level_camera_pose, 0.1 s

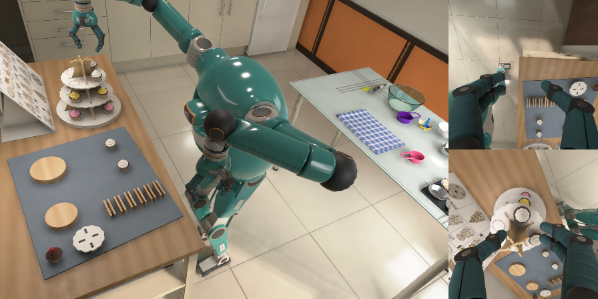R -458 691 1254, -1 100 -1, 100 1 3, 54, tips 0 -36 146, 12 35 146, -12 35 147. L 53 697 561, 0 100 -1, -88 0 -47, 60, tips 0 39 145, 12 -38 147, -12 -38 146. Base. Camera 981, 9 69 72, 99 -13 0
R386673563499600499600501503054t500500500i500500500m500500500 L513674390500600499412500453060t500500500i500500500m500500500 B500500500

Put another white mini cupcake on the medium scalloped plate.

R390670554499600500600501506056t500499500i500501500m500501500 Li500501499
